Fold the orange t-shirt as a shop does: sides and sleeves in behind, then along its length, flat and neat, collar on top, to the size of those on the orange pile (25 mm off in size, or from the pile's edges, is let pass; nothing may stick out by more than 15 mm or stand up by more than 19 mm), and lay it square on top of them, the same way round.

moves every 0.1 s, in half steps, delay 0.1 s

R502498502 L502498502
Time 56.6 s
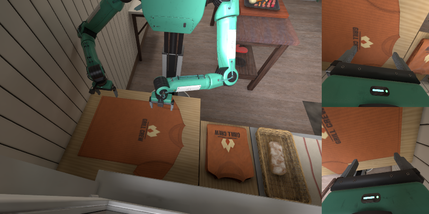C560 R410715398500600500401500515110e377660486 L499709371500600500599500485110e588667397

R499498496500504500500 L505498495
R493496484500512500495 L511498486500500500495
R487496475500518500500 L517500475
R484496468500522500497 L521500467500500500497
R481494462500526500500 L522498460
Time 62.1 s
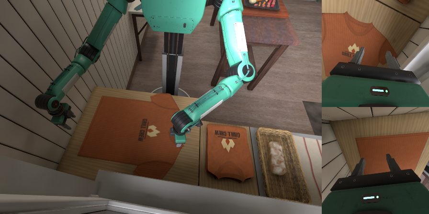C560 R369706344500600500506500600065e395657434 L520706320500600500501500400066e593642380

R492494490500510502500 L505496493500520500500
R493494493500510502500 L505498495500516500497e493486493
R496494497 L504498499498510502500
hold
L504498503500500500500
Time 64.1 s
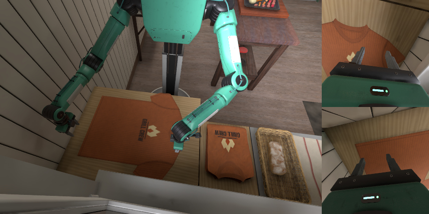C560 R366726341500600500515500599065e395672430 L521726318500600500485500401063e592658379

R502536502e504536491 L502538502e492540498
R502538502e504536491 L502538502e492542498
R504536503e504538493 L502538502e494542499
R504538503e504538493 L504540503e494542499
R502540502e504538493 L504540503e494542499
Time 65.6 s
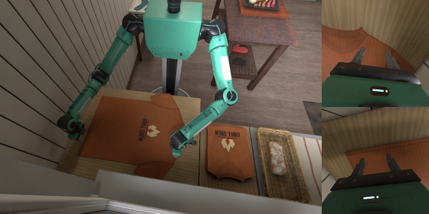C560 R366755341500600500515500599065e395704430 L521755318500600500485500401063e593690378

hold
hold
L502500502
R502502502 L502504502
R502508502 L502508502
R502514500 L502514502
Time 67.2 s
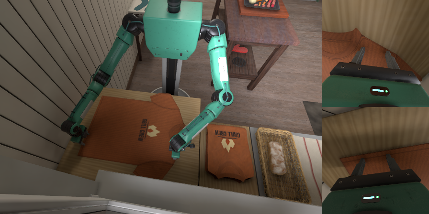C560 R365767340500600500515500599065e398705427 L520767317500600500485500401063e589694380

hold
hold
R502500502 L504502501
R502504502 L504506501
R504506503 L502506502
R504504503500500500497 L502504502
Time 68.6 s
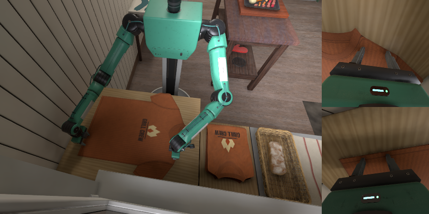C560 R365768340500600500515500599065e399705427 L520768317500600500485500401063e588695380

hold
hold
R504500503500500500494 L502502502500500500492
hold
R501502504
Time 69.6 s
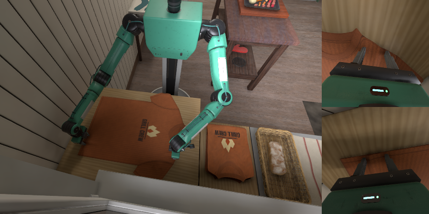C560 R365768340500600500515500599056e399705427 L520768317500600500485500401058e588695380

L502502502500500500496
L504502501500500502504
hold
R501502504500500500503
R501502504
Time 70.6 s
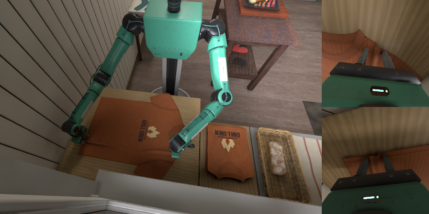C560 R365768340500600500515500599045e399705427 L520768317499600501485500401045e588695380

hold
R503502505500500500500 L502502502498500500490
hold
R501500504500500500494 L502502502500500500504
hold
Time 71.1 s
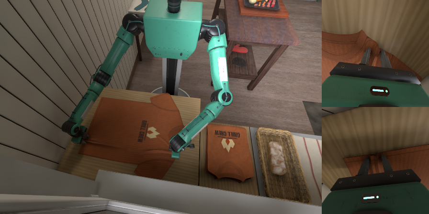C560 R365768340500600500515500599032e399705427 L520768317500600500485500401034e588695380

R502502502
hold
hold
hold
R502502502500500500503
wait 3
R501500504500500500503
hold
R501502504500500500497
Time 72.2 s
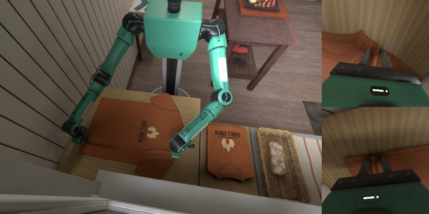C560 R365768340500600500515500599035e399705427 L520768317500600500485500401034e588695380

hold
hold
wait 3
R502502502500500500503
hold
hold
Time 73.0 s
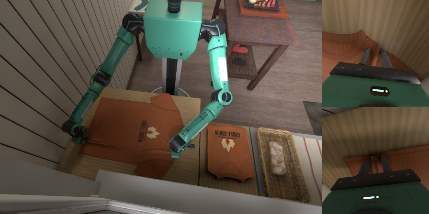C560 R365768340500600500515500599035e399705427 L520768317499600500485500401034e588695380

R501500504500500500497
hold
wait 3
R502502502
R502502502502500500503
hold
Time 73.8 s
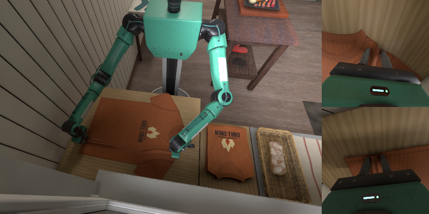C560 R365768340500600500515500599032e399705427 L520768317500600500485500401034e588695380

hold
R501500504500500500497
hold
hold
hold
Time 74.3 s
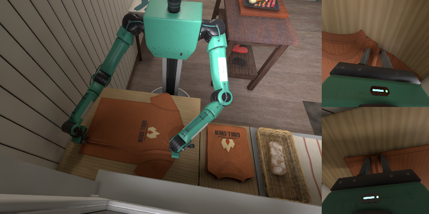C560 R365768340500600500514500599032e399705427 L520768317500600500485500401034e588695380

hold
hold
R502502502500500500503
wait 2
R501502504500502500497
hold
R501500504500500500500
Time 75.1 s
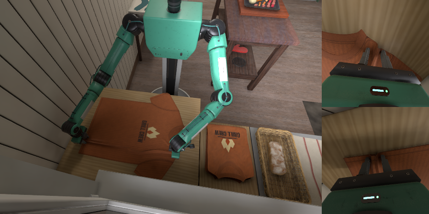C560 R365768339500600500515500599032e399705427 L520768317500600500485500401034e588695380

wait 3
R501502504500500500503
hold
hold
R502502502500500500497
hold
R501500504502500500490 L502502502500500500490
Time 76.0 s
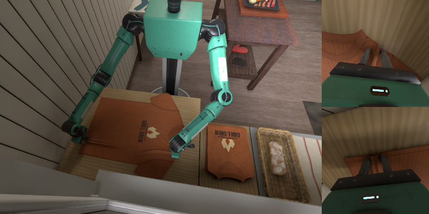C560 R365768340500600500515500599035e399705427 L520768317499600500485500401034e588695380

R501502504502500500490 L502502502500500500490
R502502502500500500490
L504502501498500500504
hold
R501502504500502500503
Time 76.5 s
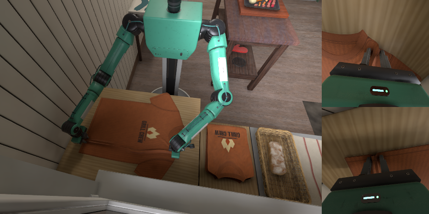C560 R365768339500600500514500599025e399705427 L520768317500600500485500401028e588695380

R501502504500502500495 L502504502500500500490
R501500504500500500490 L504502503500500500490
hold
R502502502500500500504 L502504500500500500503
R502502502500500500496 L502502500500500500496
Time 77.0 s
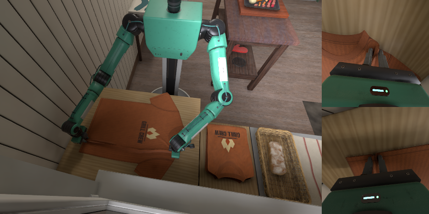C560 R365768340500600500515500599018e399705427 L520768317500600500485500401021e588695380

hold
hold
hold
R501502504502500500494 L504502503500500500494
hold
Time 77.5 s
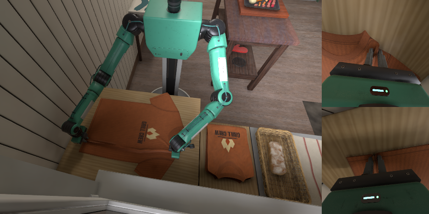C560 R365768339500600500515500599009e399705427 L520768317500600500485500401008e588695380

R501502504500500500500
L502502500500500500495
hold
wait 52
R501498504 L504500503
R501492504e502484492 L504492503e494488499
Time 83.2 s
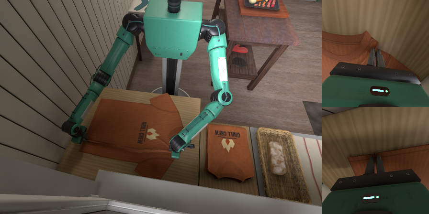C560 R365768339500600500515500599009e399705427 L520768317500600500485500401004e588695380

R501480504500500500495e502472492 L502480502e492476498
R502464502e504460493 L502466500e492466498
R503454505e504456491 L502458502e492462498
R504446503e504452493 L504448503e494456499
R504442503e502450492 L504444503e496454497
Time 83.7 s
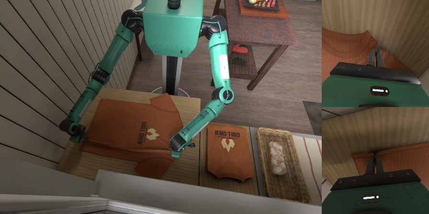C560 R365761340500600500515500599006e398696427 L520761317500600500485500401004e588686380

R502448502e502450490 L502450500e494454499
R502456502e504450491 L502456502e490456498
R502454502e504450491 L502454502e492456498
R502452502e504452491 L502454502e492456498
R504456503e504452491 L504458501e492458498
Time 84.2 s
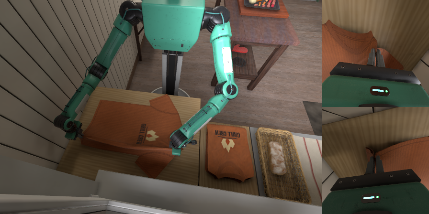C560 R365747340500600500515500599006e398684428 L520747317500600500485500401004e589673380

R504458503e504452489 L504458503e492460500
R502454502e504452489 L502456502e492458500
R502454502e504452491 L502456502e492458498
R504456503e504454491 L504456503e492458498
R504456503e504452491 L504458503e492458498
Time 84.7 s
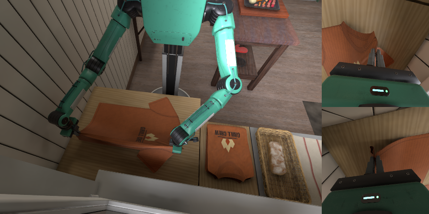C560 R365736340500600500515500599006e398673428 L520736317500600500485500401004e589662380

R504454503e504452489 L502458500e490458498
R502456502e504452489 L502456502e490460500
R502456502e504452489 L502456502e492458498
R504456503e504452489 L504458503e492458498
R504456503e504452489 L504458501e490460500
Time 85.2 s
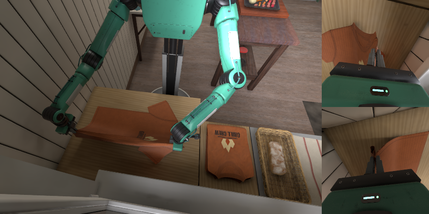C560 R365726340500600500515500599006e398663427 L520726317500600500485500401004e589653380

R504464503e507452487 L504466503e487462502
R504476503e507462487 L502478502e488472500
R502488502e506480489 L502488502
R501494504
hold
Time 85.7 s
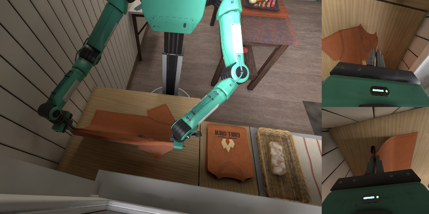C560 R365719340500600500515500599006e399655427 L520719317500600500485500401004e588645380

hold
L504496503
hold
hold
hold
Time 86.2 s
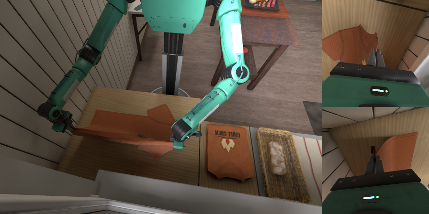C560 R365719340500600500515500599006e398655427 L520719317500600500485500401004e588645380

hold
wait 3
R504486501 L504488501498500500500
R505476497498500502500 L504478499496500499500
R505470497496500501500 L507472497496500501500
R507470497496500501500 L507470495496500501500
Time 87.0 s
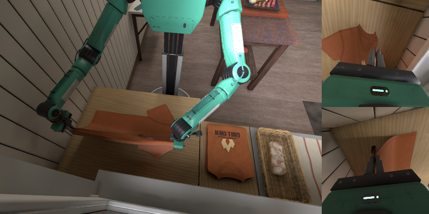C560 R366716339500600499514501599006e398655428 L520716317500600499485499401004e589644380

R507466495496500501500 L507466493496500501500
R507464495496502501500 L507464493496500501500
R505462495494502501500 L507464493496500501500
R505458493494500501500 L508460491494500501500
R508456491494500501500 L510458492494500501500
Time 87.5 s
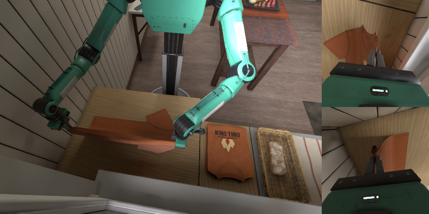C560 R367707337499600494515506599006e397655429 L522708314499600495485494401004e593641379

R508454489494500501500 L510456490494500501500
R508454489494500501500 L508454489494500501500
R509452487494500501500 L509452487494500501500
R509450487494500501500 L511450486494500501500
R509448485491500502500 L511450486494500501500
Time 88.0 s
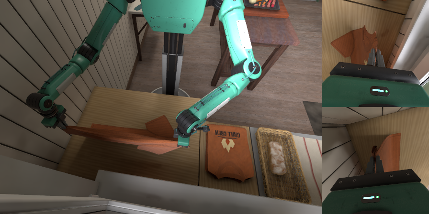C560 R368696333498599489515511598006e396654429 L524696311498599489485489402004e597637378

R509446485491500502500 L511446486492500500500
R509444485492500500500 L511446486491500502500e506472489
R509444484492500500500 L509446484491500502500
R512446482489500502500 L510446482489500502500
R512444480487500502500 L510446480487500502500
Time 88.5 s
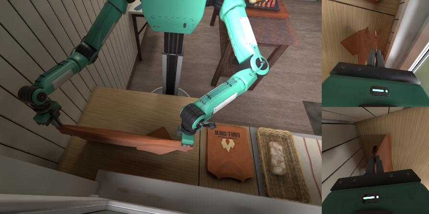C560 R370680328497598480515520597006e395651426 L526681305497598480485480403004e601629376

R512444480487500502500e499482485 L513444478487500502500
R511444478487500502500 L513446478487500502500
R511444478487500504500 L511444478487500502500
R511446476487500504500 L511446478487500502500
R511446476487500502500 L511446476487500502500
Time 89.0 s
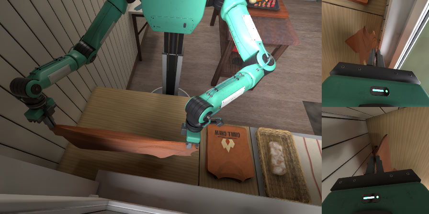C560 R373667322495595470514530594006e395648424 L528668299495595470485470406004e604625375

R511444476487500502500 L511446476487500502500
R511446478487500502500 L511448476487498502500
R509450477487500502500 L511448478487498502500
R509450477489500502500 L511450478489500502500
R508452479489500502500 L508452479489500502500
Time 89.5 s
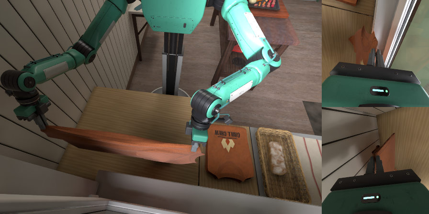C560 R375654314494591460514540590006e396643420 L530654292494591460486460410004e605619374

R508452481489500502500 L508452479489500502500
R506456481491500502500 L508456481491500502500
R506456481491500502500 L506458481492500500500
R505458483492500500500 L505460483492500500500e489476492
R505460485494500501500 L505462485492500500500
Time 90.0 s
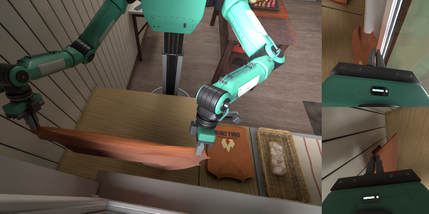C560 R376642308493588453513548587005e398638415 L532642286493588453487452413004e605614373

R505462485494500501500 L507462485494500501500
R505466487493500503500 L505466485494500501500
R505468487493500503500 L505468487494500501500
R504472489494500501500 L504472489494500501500
R504474491494500501500 L504474491494500501500
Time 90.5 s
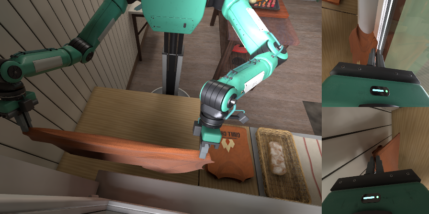C560 R377633303492585448512553584005e399633411 L532633280492585448487447416004e604609372

R504478493 L504478493496500501500
R503484496 L503484496
hold
hold
hold
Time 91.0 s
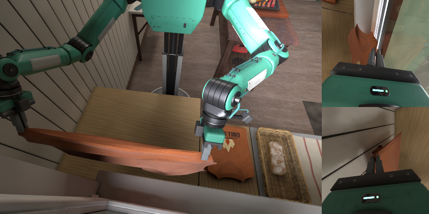C560 R377630301492584447512554583005e400631410 L533630279492584446487446417004e604608371

hold
hold
R501496504
hold
hold
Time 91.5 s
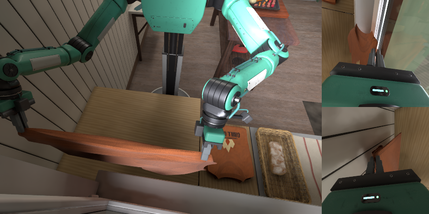C560 R377630301492584447512554583005e400631410 L533630279492584446487446417004e604608371

hold
hold
hold
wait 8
R502504511498500500500 L504504509
R503510517e493514513 L505512515
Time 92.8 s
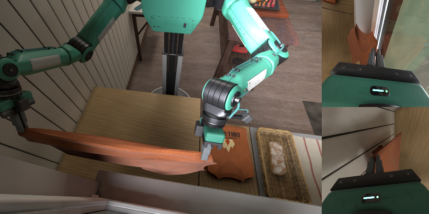C560 R377630302492584446512554583005e399632411 L533630279492584446487446417004e604608372

R504514521 L504516521498500502500
R505516524 L504516523
R505518524498500500500 L505518524498500500500
R505520525 L505520524
R505520527498500502500 L505522527
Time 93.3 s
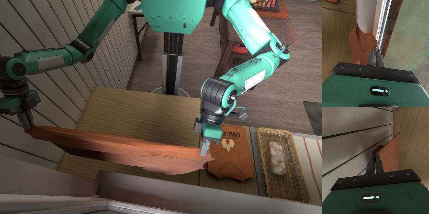C560 R378635307492583445512555582005e397639416 L534636284492583445487445418004e609612374

R505522527 L504522529498500502500
R506522532498500500500 L506522532
R507522534498500500500 L507524534498500500500
R507524536 L507524536498500500500
R505524538498502502500 L507526538
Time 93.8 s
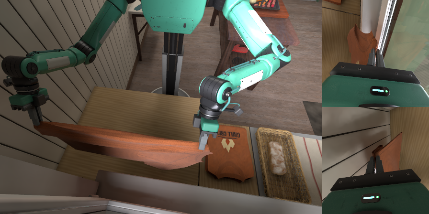C560 R379641313492583444512556582005e395646422 L534642291491582444488443419004e614616376

R506524540496500501500 L506524540498500502500
R506526540 L508526540
R506528542498500500500 L508528542498500500500e520512512
R508528542e492528539 L508528542498500500500
R508530542498500500500e492526541 L508530542498500500500
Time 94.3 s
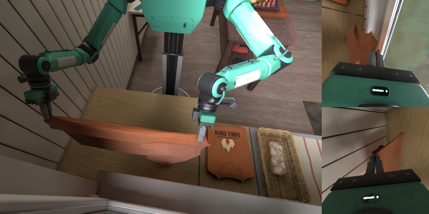C560 R380649324491581442512558580005e394656433 L536649301491581442488442420004e621621380

R506530542 L508532542498500502500
R505532544498500500500 L506534542
R507534544498500502500 L507534544498500500500
R508534542498500502500 L507534544
R508534542 L507536544498500500500
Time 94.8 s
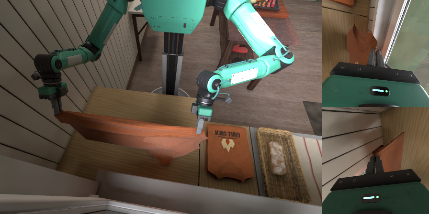C560 R382659336491580441512560579005e392665449 L538660313491580441488440421004e628627386

R508534542498500500500 L508536542
R508536542 L508534542498500500500
R506536542498500500500 L508536542
R506534542 L508536542498500502500
R506534542498502502500 L508536542
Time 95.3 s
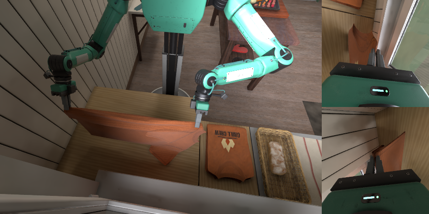C560 R384669346491579440512561579005e393671460 L539669323491579440488439422004e632631390

R506534542 L506534540
R508534540498500500500 L506534540498500500500
R507534538 L507534538
R505534538e503510545 L507534538
R505530536498500502500 L505532536
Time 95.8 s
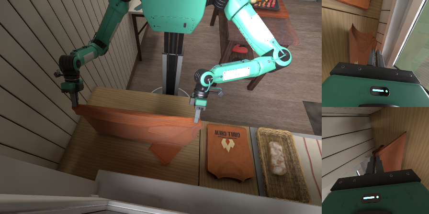C560 R386680357491578439512562578005e395677477 L541680334491578438488438423004e636637397

R505530536 L505530536498500500500
R505530534 L507530534
R506528532498500500500 L507530534
R506528532 L506528530
R506526530 L504526529498500502500
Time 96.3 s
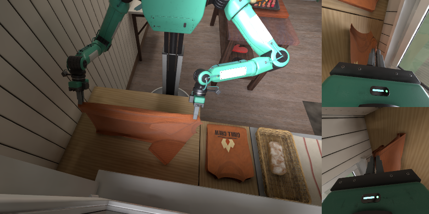C560 R387688366491578438511563577005e398679488 L543689343491578438488437423004e638641401

R505524527 L504524529e506506509
R503522525 L505522525
R503522525498500502500 L505520524
R504518523 L504520523
R504516521 L504518521498500500500
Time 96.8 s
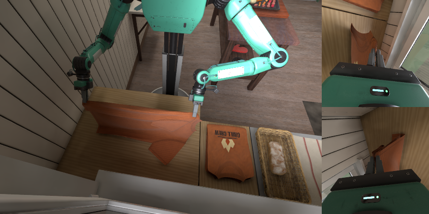C560 R388695373490577437511564576005e401681497 L543695350490577437489436424004e640644404

R503514517 L504516519
R503514517 L505514517
R502508511498502500500 L502508511
hold
hold
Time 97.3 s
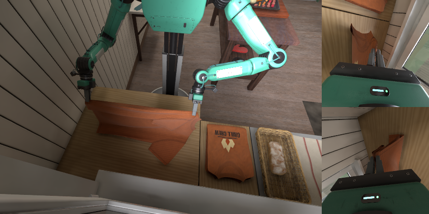C560 R388699376490577437511564576005e403681501 L544699353490577437489436424004e641645406

hold
hold
hold
R500498502
hold
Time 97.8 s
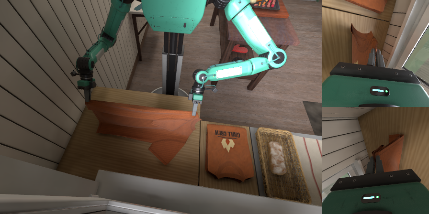C560 R388699376490577437512564576005e403681501 L544699353490577437489436424004e641645406

hold
hold
hold
hold
hold
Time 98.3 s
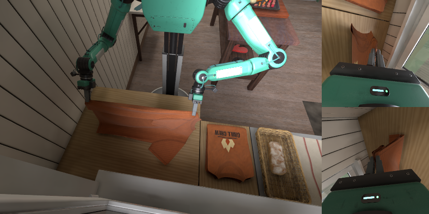C560 R388699376490577437512564576005e403681500 L544699353490577437489436424004e641645406

hold
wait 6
R502502509 L502502509
R503506517 L505508517
R504508521 L506510522
R504510523 L505512524
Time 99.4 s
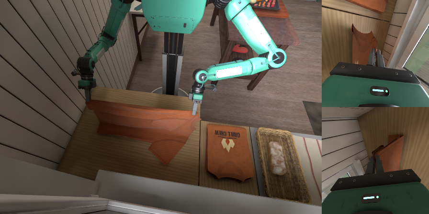C560 R389700378490577437512564576005e404681503 L544701356490577437489436424004e641646407

R503514525e502494523 L505514525
R503514527 L505514525
R502514529 L505516527
R504516529 L504518529
R504518531 L506518532
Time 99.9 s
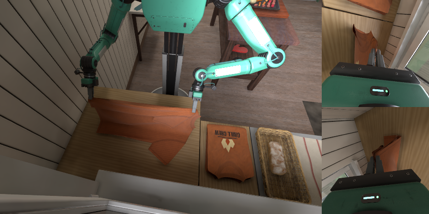C560 R389704384490577436512564576005e405680510 L545705362490577437489436424004e642648410

R504520533 L507520534
R505522536 L507522534
R505522536 L507522536
R505522536 L507522536
R505524538 L507526538
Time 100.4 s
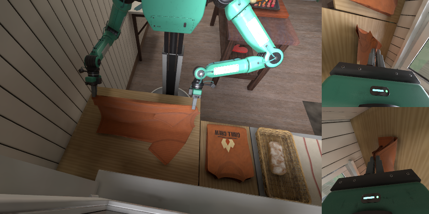C560 R390711393490577437512564576005e409680519 L547711370490577437489436424004e644651415

R507526538 L507526538
R507526538 L507526538
R504528540 L507528538e502508513
R504528542 L506530540
R506530540 L506530540
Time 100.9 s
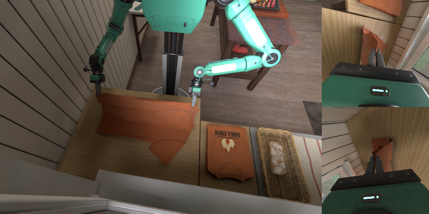C560 R392719404490577436511564576005e415677531 L549720381490577436489436424004e645654420

R506530542 L508530542
R506530542e509486535 L508530542
R506532542e510484533 L506532540
R506532540 L506532540
R506532540 L506532540
